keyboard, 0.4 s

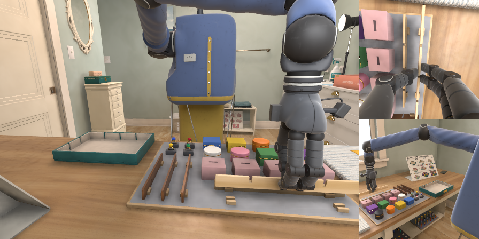R 220 223 353, 0 100 -1, -13 -1 -99, 0, tips 0 -11 176, 15 10 178, -15 10 178. Base. Camera 1059, -1 26 97, 100 2 0

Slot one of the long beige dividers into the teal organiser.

> a56 r29 w35
